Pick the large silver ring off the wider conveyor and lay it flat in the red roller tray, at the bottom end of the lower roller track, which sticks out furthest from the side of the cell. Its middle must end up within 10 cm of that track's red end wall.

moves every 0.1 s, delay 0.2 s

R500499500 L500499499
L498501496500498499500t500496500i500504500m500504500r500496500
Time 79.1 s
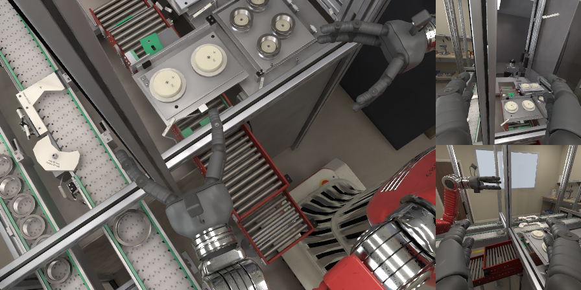C573 R559670336406507466465501594126t518426647i518574647m482574647r482426647e653732384 L484649295460507592591494540126t518574647i518426647m482426647r482574647e513715199

L494505491499496496500t500493500i500508500m500508500r500492500
R501499499 L488512484498492493500t500490500i500510500m500510500r500490500
L483518477497488490500t500490500i500510500m500510500r500490500
L481522474497486488500t500492500i500510500m500510500r500490500
L480524472497485488500t500494500i500510500m500510500r500490500
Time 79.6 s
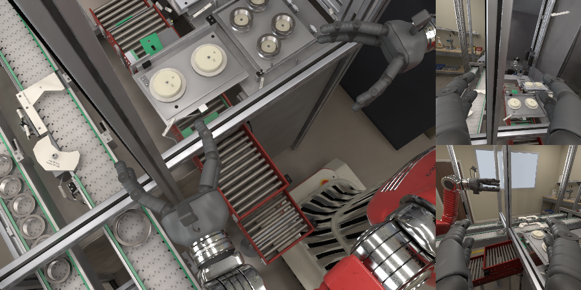C573 R559670336406507466465501594126t518426647i518574647m482574647r482426647e653732384 L480653290454512588587488547113t518564647i518436647m482436647r482564647e514716198

L481525474497485488500t500494500i500510500m500510500r500490500
L482527475496485488500t500494500i500511500m500511500r500489500
L483528476496485487500t500493500i500511500m500511500r500489500
L484530477496486487500t500493500i500511500m500511500r500489500e513502491
L485531478496485488500t500492500i500511500m500511500r500489500
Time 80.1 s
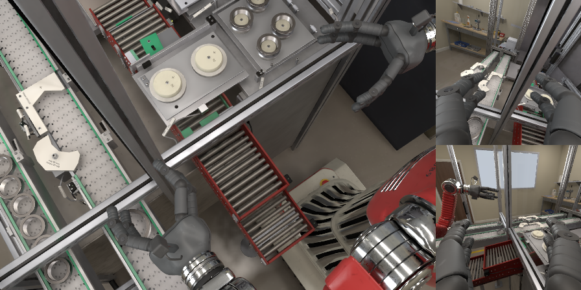C573 R559670336406507466465501594126t518426647i518574647m482574647r482426647e653732384 L470667277437528573568475569085t518553647i518452647m482452647r482548647e521721195

L486533479496485488500t500492500i500511500m500511500r500489500
L488535482497485488500t500491500i500505500m500505500r500495500
L489537484497485487500t500492500i500505500m500505500r500495500
L491538486496485487500
L493538488496485487500t500495500i500502500m500502500r500498500e507498493
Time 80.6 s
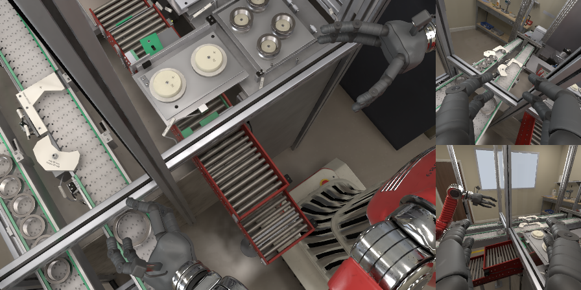C573 R559670336406507466465501594126t518426647i518574647m482574647r482426647e653732384 L462685266429547553542467585059t518540647i518466647m482466647r482534647e527723192

L494539490496485488500t500498500e506497493
L494539492496486488500t500494499i500509498m500509498r500491498e503497495
L493540494497486488500t500498500i500500499m500500499r500500499e499497498
L492540496497486488500t500498500i500498500m500498500r500502500e496495499
L492540498496485488500e491494501
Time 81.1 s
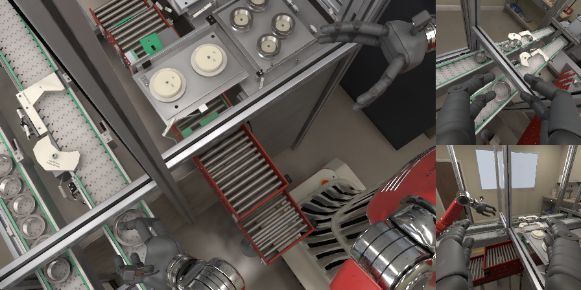C573 R559670336406507466466501594126t518426647i518574647m482574647r482426647e653732384 L458706260431565531511467594045t518532646i518472646m482472646r482528646e530722189

L493540500496485487500e487492503
R500499500 L493539503497487489500e487493505
L493536505498489491500e488495505
L495530505498493493500
L497520504499497497500
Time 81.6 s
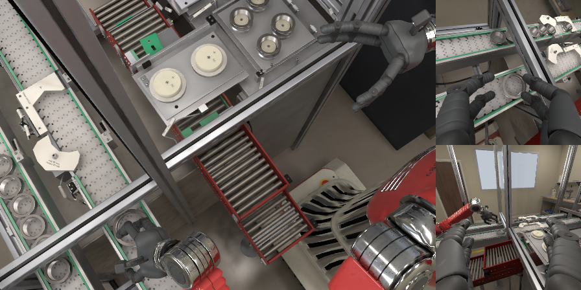C573 R559670336406507466466501594126t518426647i518574647m482574647r482426647e653732384 L454728260440580510481474595048t518532647i518468646m482468646r482532646e526719190

L498511502
hold
L500501500
hold
hold
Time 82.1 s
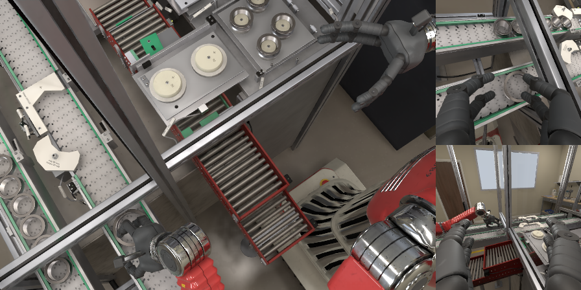C573 R559670336406507466466501594126t518426647i518574647m482574647r482426647e653732384 L453736261443582507476476594048t518532647i518468646m482468646r482532646e524719192

hold
hold
hold
L501498500
hold
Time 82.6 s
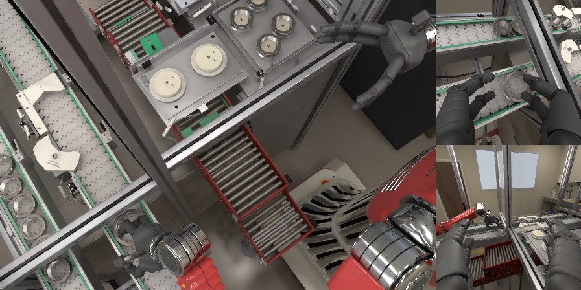C573 R559670336406507466465501594126t518426647i518574647m482574647r482426647e653732384 L453736261443582507476476594048t518532647i518468646m482468646r482532646e524719192

hold
L500498499
hold
hold
Re504500498 L501500500e502497499
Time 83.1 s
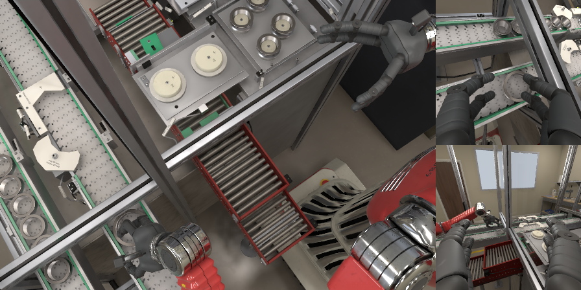C573 R559670336406507466466501594126t518426647i518574647m482574647r482426647e653732384 L453735261443582507476476594048t518532647i518468646m482468646r482532646e524719192

R500500500 Le503495499
Re509498495 Le503493499
Re509498495 L500499499e504493499
Re510497494 Le504492499
Re512496493 Le505491499
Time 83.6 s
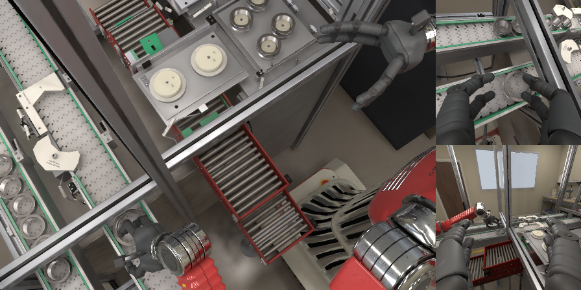C573 R559670336406507466466501594126t518426647i518574647m482574647r482426647e655731383 L453736261443582507476476594048t518532647i518468646m482468646r482532646e525718191

Re514494493 Le506490499
Re515493492 Le506489499
Re516493491 Le506488499
Re517492490 Le507487499
Re518490490 Le507486499
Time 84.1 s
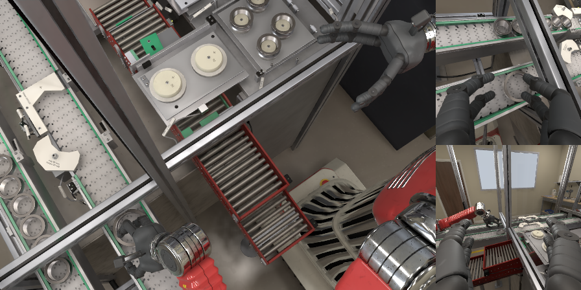C573 R559670336406507466466501594126t518426647i518574647m482574647r482426647e661729380 L453736261443582507476476594048t518532647i518468646m482468646r482532646e527713191

Re519488490 Le507485499
Re519487490 L501500500e507485500
Re519486490 Le507484500
Re518485490 Le507484501
Re518484491 Le507484501
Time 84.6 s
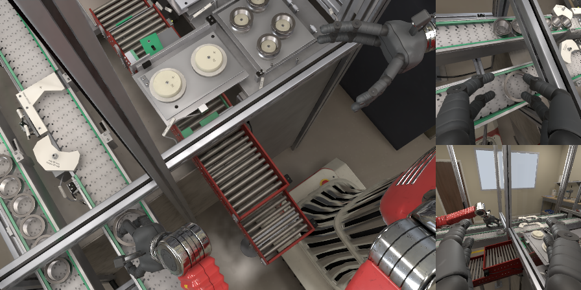C573 R559670336406507466465501594126t518426647i518574647m482574647r482426647e669723375 L453736261443582507476476594048t518532647i518468646m482468646r482532646e531705190

Re518483492 Le507484501
Re517482492 Le506484502
Re516482492 Le506485502
Re517479494 Le506484502
R502499500500500500500
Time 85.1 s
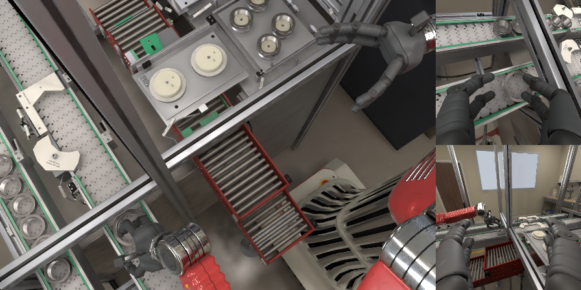C573 R558670335407507465465501594126t518426647i518574647m482574647r482426647e678715370 L453736261443582507476476594048t518532647i518468646m482468646r482532646e534697191

R503498500
R502498500 L501487501
hold
hold
R499494498
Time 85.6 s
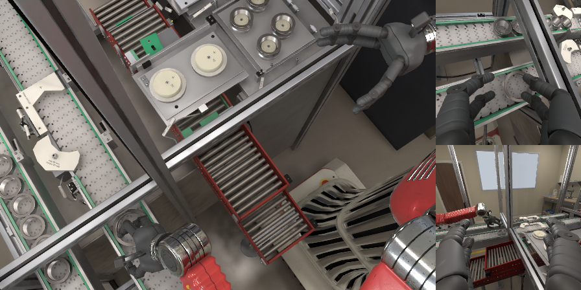C573 R559670335407507465465502594126t518426647i518574647m482574647r482426647e679714369 L453736261443582507476476594048t518532647i518468646m482468646r482532646e535697191

R497489495
R493483490
R491478486
R491476486
R492479488
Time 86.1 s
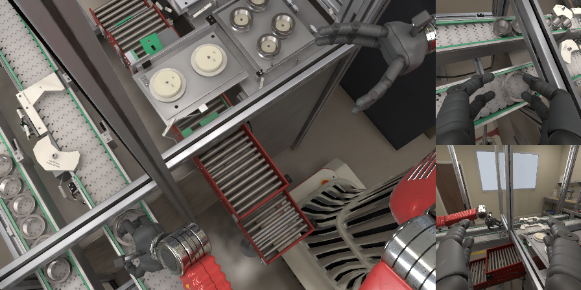C573 R557666332407506465465502594126t518426647i518574647m482574647r482426647e674715369 L453736261443582507476476594048t518532647i518468646m482468646r482532646e535697191

R494483491
R496489493
R499494496
R500497499
hold
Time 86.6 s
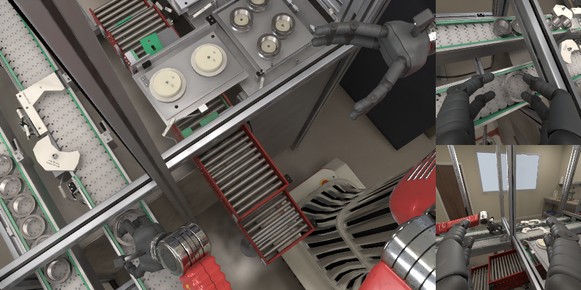C573 R553658327407507465465502594126t518426647i518574647m482574647r482426647e660714368 L453736261443582507476476594048t518532647i518468646m482468646r482532646e534697191

hold
hold
hold
hold
R501498499
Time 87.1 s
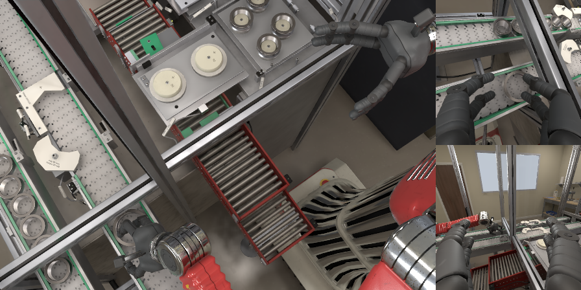C573 R553658328407507465465502594126t518426647i518574647m482574647r482426647e659714368 L453736261443582507476476594048t518532647i518468646m482468646r482532646e534697191

hold
hold
hold
R500498500
R500496500e500498497 Le500496499
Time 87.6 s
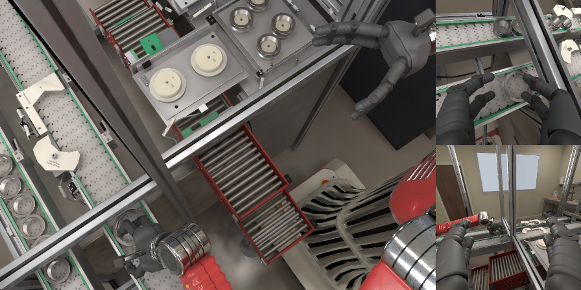C573 R553657327407507465465502594126t518426647i518574647m482574647r482426647e659714368 L453736261443582507476476594048t518532647i518468646m482468646r482532646e534697191

R500493500e500496496 Le501494500
R500490499e500493495 Le502492501
R501488499e500491496 L500500499e503492501
R501484500e500488496 L500500499e504490502
R500481500e500485496 Le505488502
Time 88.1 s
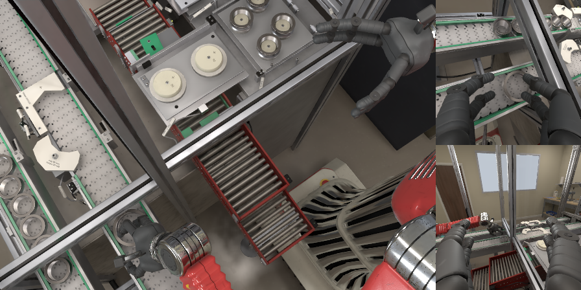C573 R553655327407507465465502594126t518426647i518574647m482574647r482426647e659712367 L453736261443582507476476594048t518532647i518468646m482468646r482532646e535695191

R500480500e500483496 Le505487503
R500479500e501481497 Le505486503
R501478499e501480497 Le505485504
R500477499e500479497 Le504484504
R500476500e500479497 Le505484505
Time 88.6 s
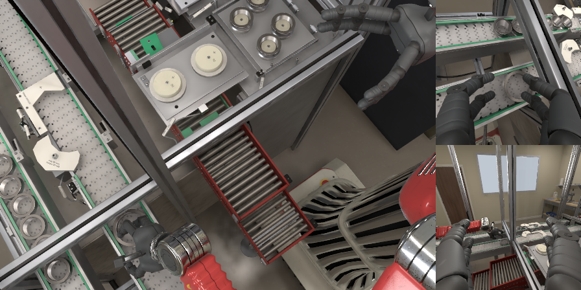C573 R553645327407506465465501594126t518426647i518574647m482574647r482426647e658704366 L453736261443582507476476594048t518532647i518468646m482468646r482532646e537688192

R500477500e500479497 Le505485505
R501478500e500480497 Le504485505
R501478499e500481497 Le504486505
R500480499e500482498 L500498500e503487505
R500481499e500484498 Le503488505
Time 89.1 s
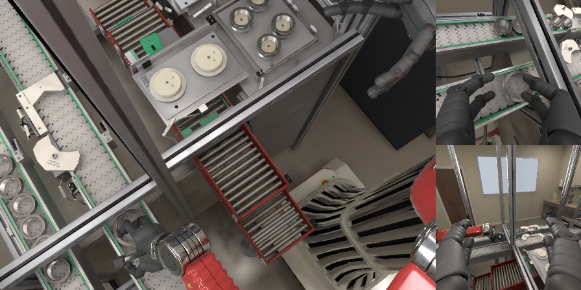C573 R553634328407507465465501594126t518426647i518574647m482574647r482426647e658693364 L453736261443582507476476594048t518532647i518468646m482468646r482532646e539680194

R500484500e500487498 Le502490504
R501486500e500489498 Le502492503
R501489499e500492498 L501498500
R500493499e500495498
Re499498498
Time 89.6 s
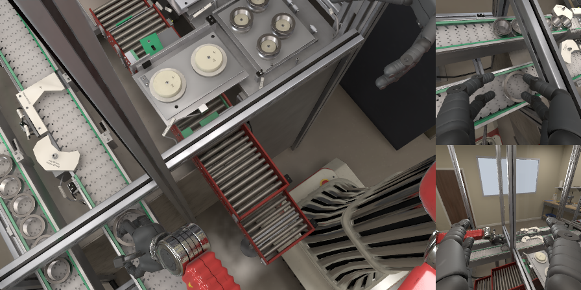C573 R553626327407507465465502594126t518426647i518574647m482574647r482426647e658685363 L453736261443582507476476594048t518532647i518468646m482468646r482532646e541674197

R500498500
hold
hold
L495503499t500497500i500503500m500503500r500497500e503507507
L490510499t500493500i500506500m500506500r500494500e506515516
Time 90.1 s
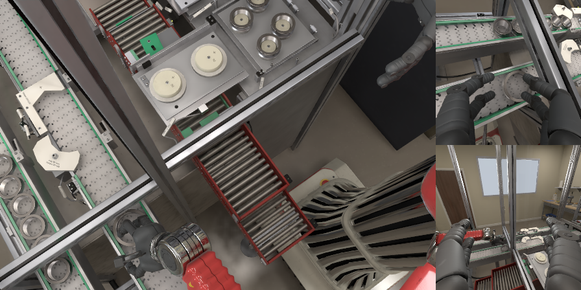C573 R553625327407507465465502594126t518426647i518574647m482574647r482426647e658684363 L453736261443582507476476594048t518532647i518468646m482468646r482532646e541673197

L487521500500499500500t500491500i500509500m500509500r500491500e510522525
L487528500t500495500i500510500m500510500r500490500e511525531
L492528500t500495500i500505500m500505500r500495500e513522530
L497524500t500499500i500501500m500501500r500499500e513518525
L500518500t500491498i500510497m500510497r500490497e511513518
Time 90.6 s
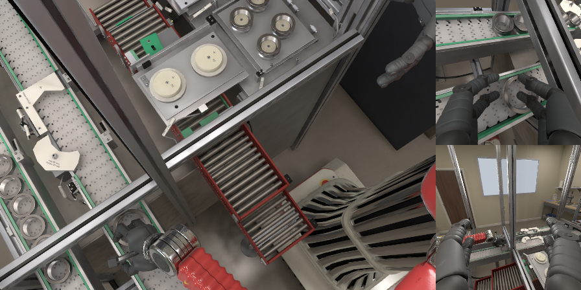C573 R553625327407507465465502594126t518426647i518574647m482574647r482426647e658684363 L448746261444582506476476594029t518523647i518478647m482478647r482522647e544681206

L501511500t500498500i500501500m500501500r500499500e507509513
L500504500t500495498i500506498m500506498r500494498
Lt500502501i500497502m500497502r500503502
Li500498501m500498501r500502501
hold
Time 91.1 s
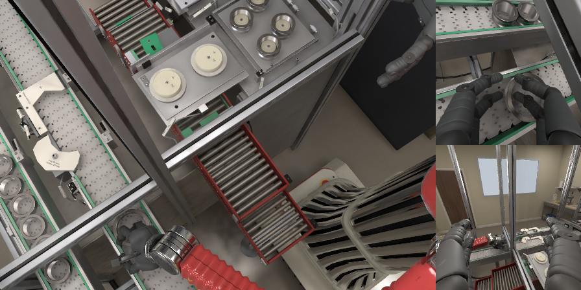C573 R553625327407507465465502594126t518426647i518574647m482574647r482426647e658684363 L447753261443582506476476594017t518517645i518484645m482484645r482516645e549687214

Lm500508501r500492501
Lm500516494r500484494
Lm500516494r500484494
Lm500515493r500485493
Lm500515493r500485493
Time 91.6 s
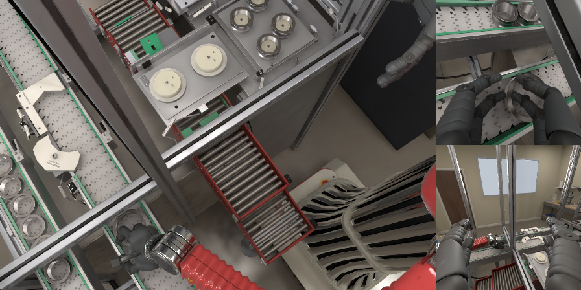C573 R553625327407507465465502594126t518426647i518574647m482574647r482426647e658684363 L447753261443582506476476594022t518519647i518481646m482490645r482511645e549687214

hold
hold
hold
hold
hold
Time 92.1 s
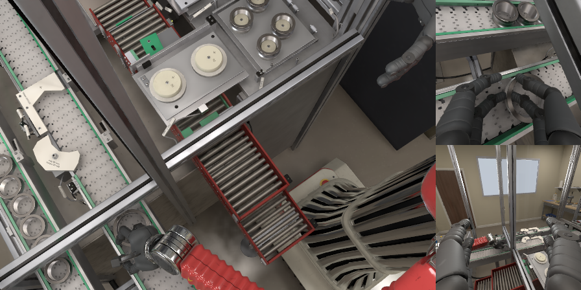C573 R553625327407507465465502594126t518426647i518574647m482574647r482426647e658684363 L447753261443582506476476594022t518519647i518481646m482490645r482510645e549687214

hold
L502491499e506503503
L504483497e512505503
L512473491
L522469485500502500500
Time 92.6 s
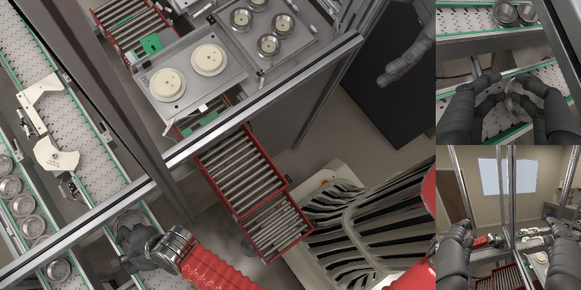C573 R553625327407507465465502594126t518426647i518574647m482574647r482426647e658684363 L448751261443582506476476594022t518519647i518481646m482490644r482510645e550687215

L533473479501508500500
L543482476501513501500e534478453
L548489479500516501500e536473452
L550492485500516501500e535471457
L552493489501517501500
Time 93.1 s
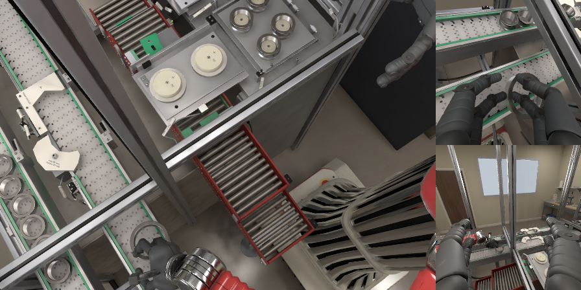C573 R553625327407506465465502594126t518426647i518574647m482574647r482426647e658684363 L463740252444582513488476596022t518519647i518481646m482490644r482511646e562683202

L553494493501517501500
L552495496501516501500
L553497500500516500500e524466474
L552498506500517500500
L552499511500517500500
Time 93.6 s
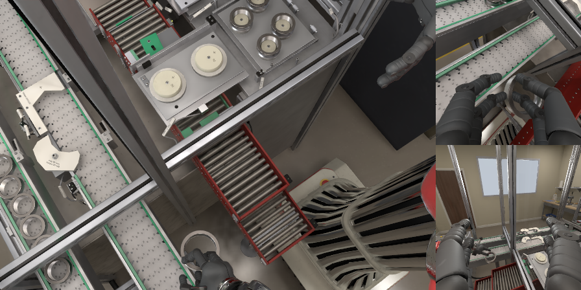C573 R553625327407506465465501594126t518426647i518574647m482574647r482426647e658684363 L489737248449581529516476596022t518519647i518481646m482490644r482511646e579668183

L550500516501517500500
L549500520501517501500e509483491
L545501523501516501500e505488494
L543502525501515500500e504493497
L537501524500512500500e506499502
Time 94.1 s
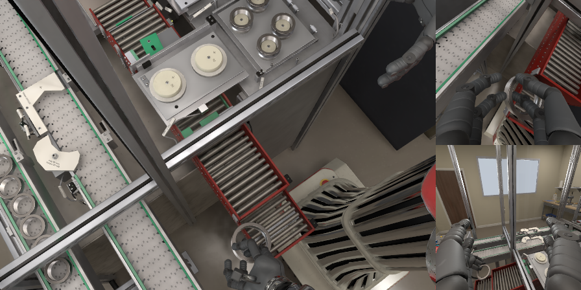C573 R553625327407507465465502594126t518426647i518574647m482574647r482426647e658684363 L515738255458580542544477587022t518519647i518481646m482490644r482511646e588656175

L531501521500508500500
L522500516
L513500510
L506499505
L503499503501500499500
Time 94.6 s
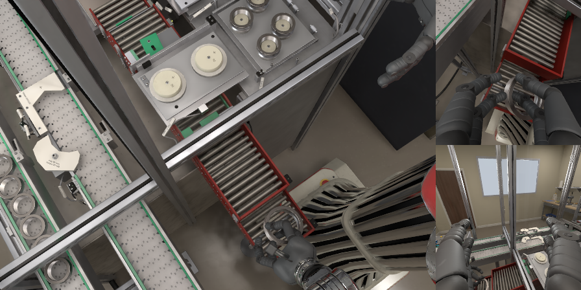C573 R553625327407506465465502594126t518426647i518574647m482574647r482426647e658684363 L531739265464580548556478580022t518519647i518481646m482490644r482511646e594656177

hold
hold
hold
L500503502
L499508505
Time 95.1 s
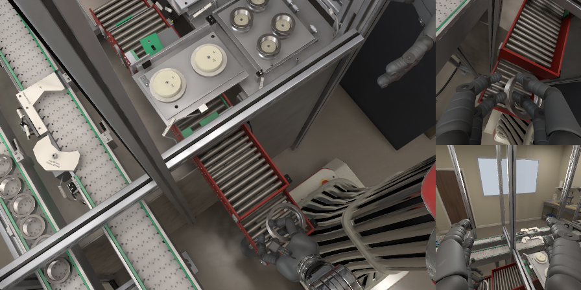C573 R553625327407507465465502594126t518426647i518574647m482574647r482426647e658684363 L532740267464580548556477579022t518519647i518481646m482490644r482511646e596656178

L499516506499500501500
L499521505497500502500
L500521503495500502500
L501519502495500503500
L501515500496500503500
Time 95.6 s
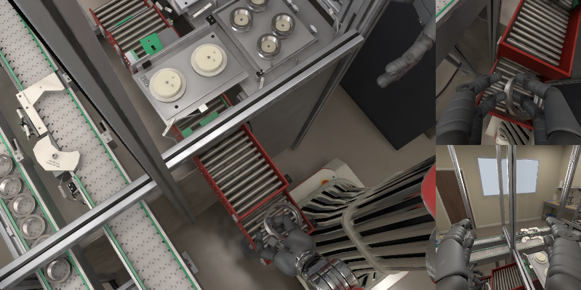C573 R553625327407507465465502594126t518426647i518574647m482574647r482426647e658684363 L531747269463581546557481580022t518519647i518481646m482490644r482511646e597662182

L501512500496500502500e505508509
L500508500
L500505500498500501500
L501502499
hold
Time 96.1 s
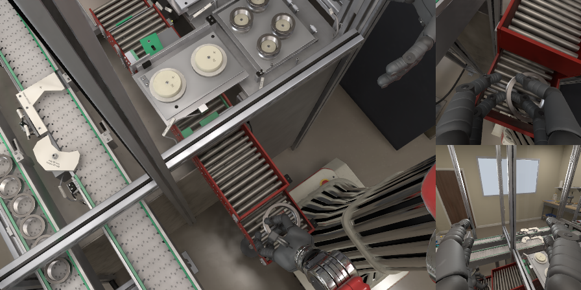C573 R553625327407507465465502594126t518426647i518574647m482574647r482426647e658684363 L531754269460582541558488581022t518519647i518481646m482490644r482510645e600667188

hold
hold
hold
Lm500495500r500508499
Lm500493500r500507499
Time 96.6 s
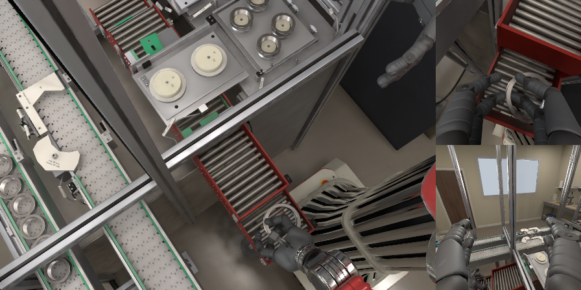C573 R553625327407507465465502594126t518426647i518574647m482574647r482426647e658684363 L532755269459582540558489581022t518519647i518481646m482490645r482510644e601668189

Lm500492499r500507498
Lm500495500r500510500
L500500500m500501501r500507502
Lm500504502r500503503
Lm500504502r500500503
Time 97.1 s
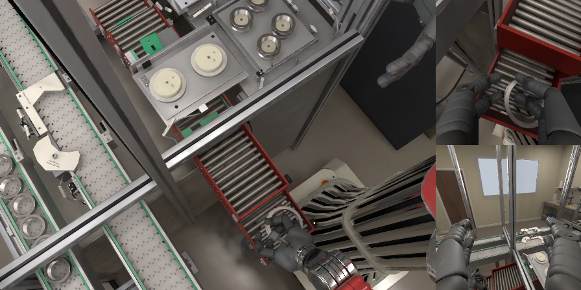C573 R553625327407507465465502594126t518426647i518574647m482574647r482426647e658684363 L532755269459582540558489581022t518519647i518481646m482483644r482520643e601668189

hold
Lm500502501
Lm500503500
Lm500504500
Lm500505499
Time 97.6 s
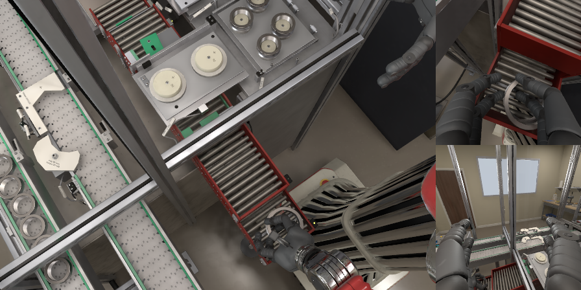C573 R553625327407507465465502594126t518426647i518574647m482574647r482426647e658684363 L532755269459582540558489581022t518519647i518481646m482486647r482521646e601668189

Lm500505498
L500497500t500501500i500499500m500491499r500499500
L500492500t500505500i500495500m500484499r500503500
L500485499t500508500i500492500m500482500r500506500
L498475497t500510500i500490500m500487500r500510500
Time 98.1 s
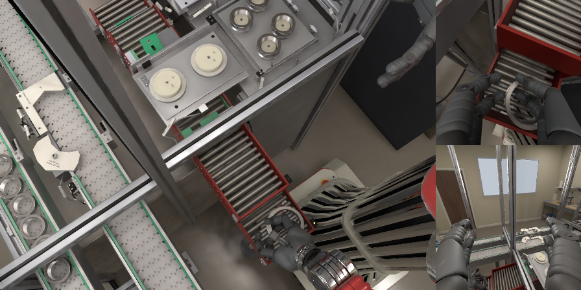C573 R553625327407507465465502594126t518426647i518574647m482574647r482426647e658684363 L532755269459582540558489581024t518520647i518480646m482484646r482521646e601668189

L494467494t500511500i500489500m500490501r500511500
L488461489t500508500i500491500m500493500r500509500e488481479
L484460485
L480465482m500498500
L480471482
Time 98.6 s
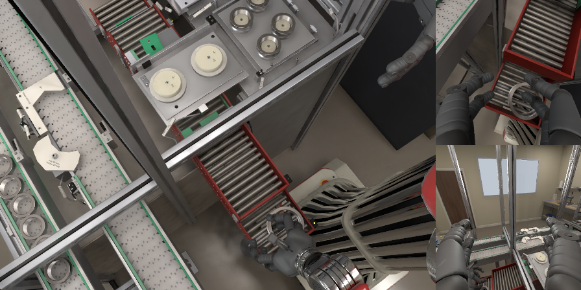C573 R553625327407506465465502594126t518426647i518574647m482574647r482426647e658684363 L528740266459582540558489581052t518534647i518466647m482466647r482534647e600662183

L485480486
L490488491
L495494495
hold
hold
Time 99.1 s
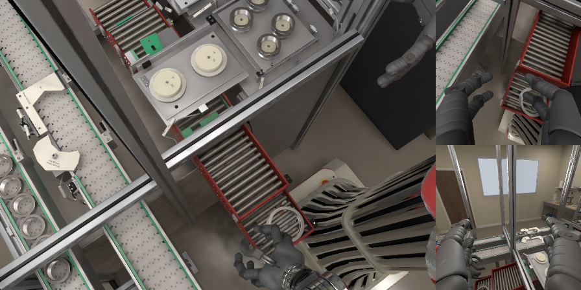C573 R553625327407507465465502594126t518426647i518574647m482574647r482426647e658684363 L521729259459582540558489581054t518535647i518465646m482464647r482535647e591652174

L500499500
hold
hold
hold
hold
